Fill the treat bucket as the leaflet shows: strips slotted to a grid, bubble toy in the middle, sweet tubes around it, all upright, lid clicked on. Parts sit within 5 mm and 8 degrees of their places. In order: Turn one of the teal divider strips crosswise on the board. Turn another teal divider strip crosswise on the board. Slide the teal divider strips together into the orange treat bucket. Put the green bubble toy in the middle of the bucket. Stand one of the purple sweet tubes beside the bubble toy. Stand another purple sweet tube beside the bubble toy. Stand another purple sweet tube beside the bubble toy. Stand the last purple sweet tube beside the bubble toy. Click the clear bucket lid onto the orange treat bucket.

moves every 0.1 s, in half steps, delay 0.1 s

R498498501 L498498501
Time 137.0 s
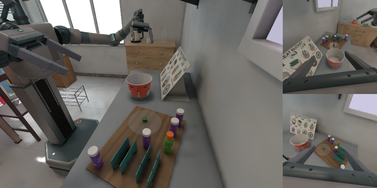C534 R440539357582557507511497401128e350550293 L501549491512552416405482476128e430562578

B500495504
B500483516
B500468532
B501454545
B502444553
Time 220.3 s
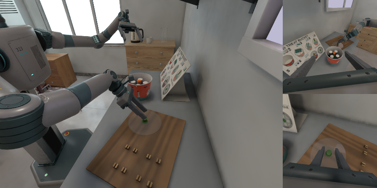C534 R501619376561579494491500400044e427549303 L484549499533552421414482452128e392562564

R498556500
R498538500
hold
hold
hold
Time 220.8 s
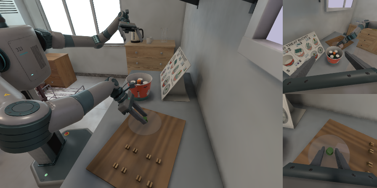C534 R501628377561579494491500400044e427555304 L484549499533552421414482452128e392562564

hold
R498498498500500500460
R498498498500500500460
R498498498500500500460
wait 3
R498498498500500500476
hold
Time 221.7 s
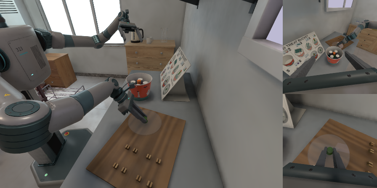C534 R501629377561579494491499400024e427555304 L484549499533552421414482452128e392562564

R498486500e505490505
R498466502e504478499
R498438513e509466505
R495414529500498500500e517454515
R494392548500496500500e522444525
R491376564500494500500e529438538
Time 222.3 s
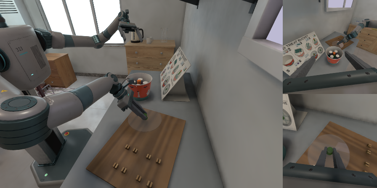C534 R500622378561579495492500400024e428551304 L484549499533552421414482452128e392562564

R489366575500492500500e530430544 Le502500498
R488364581500492500500e531428551 Le504500497
R487370591500490500500e535430565 Le504500497
R486386606500490500500e539440583
R483412625500490500500e541448598
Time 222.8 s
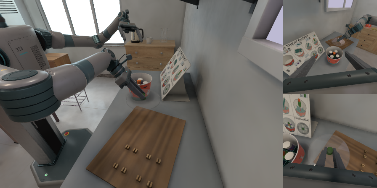C534 R499597393562579498497500400024e434537313 L484549499533552421414482452128e392562564

R482442641500490500500
R479474652500492500500
R480502656502492500500
R479520652502492498500
R480528643502492498500e524522628
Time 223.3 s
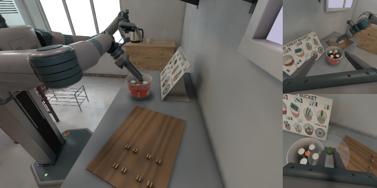C534 R496586420561579501503499400024e442530335 L484549499533552421414482452128e392562564

R480528623502492498500e516516615
R484522598e510516592
R489514565502496500500e505510564
R494506536e502508536
Re501504516
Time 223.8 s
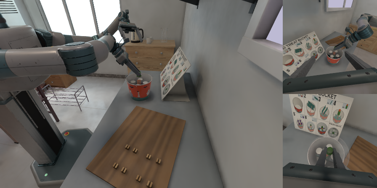C534 R493591444562579504507500400024e445534356 L484549499533552421414482452128e393562564

hold
hold
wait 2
R498502498
R497508496
R497512496
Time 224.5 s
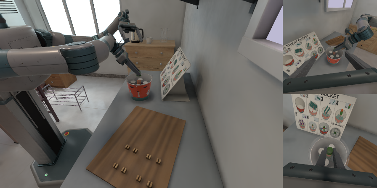C534 R493592446562579505508500400024e446534358 L484549499533552421414482452128e393562564

R497514496
R498512498
R498514498
R498512498
R497514496
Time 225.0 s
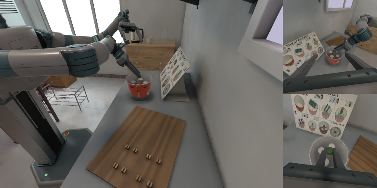C534 R493594446562579505508500400024e446536358 L484549499533552421414482452128e393562564

R497512496
R497512496
R498512498
R498516498
R498520498
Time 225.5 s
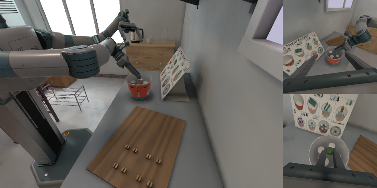C534 R493596446562578505508500400024e446537358 L484549499533552421414482452128e393562564

R498524498
R496526499
R496530499
R496534499
R500500498500500500500
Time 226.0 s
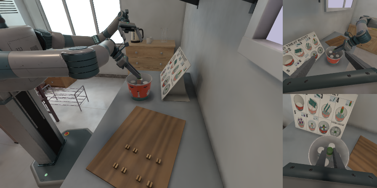C534 R493597446564577505508500400024e446538358 L484549499533552421414482452128e393562564

R498500498501500504500
hold
hold
hold
hold
